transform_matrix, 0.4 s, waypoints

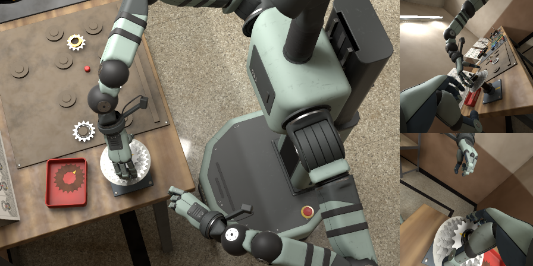R 483 49 979, -22 -5 -97, 24 96 -11, 81, tips 13 -11 103, 18 90 104, 3 94 105, -11 91 101. L 405 208 1000, 27 -39 -88, -50 73 -48, 31, tips 13 -9 91, 13 -69 91, 5 -37 62, -8 -34 56. Base. Camera 506 592 2453, -13 -35 -93, -95 31 1
right matrix: -0.944 0.242 -0.225 0.483 0.260 0.964 -0.052 0.049 0.204 -0.107 -0.973 0.979; gripper: 0.081; thumb: 0.013 -0.011 0.103; index: 0.018 0.090 0.104; middle: 0.003 0.094 0.105; ring: -0.011 0.091 0.101
left matrix: -0.826 -0.496 0.267 0.405 -0.564 0.726 -0.394 0.208 0.001 -0.476 -0.879 1.000; gripper: 0.031; thumb: 0.013 -0.009 0.091; index: 0.013 -0.069 0.091; middle: 0.005 -0.037 0.062; ring: -0.008 -0.034 0.056
base: 0.000 0.000 0.000

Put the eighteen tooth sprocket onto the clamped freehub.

right matrix: -0.945 0.243 -0.216 0.487 0.256 0.966 -0.034 0.048 0.201 -0.087 -0.976 0.980; middle: 0.003 0.090 0.105; ring: -0.010 0.090 0.102
left matrix: -0.826 -0.496 0.268 0.406 -0.564 0.726 -0.394 0.208 0.001 -0.476 -0.879 1.000; thumb: 0.012 -0.009 0.091; index: 0.013 -0.068 0.091; ring: -0.008 -0.033 0.056
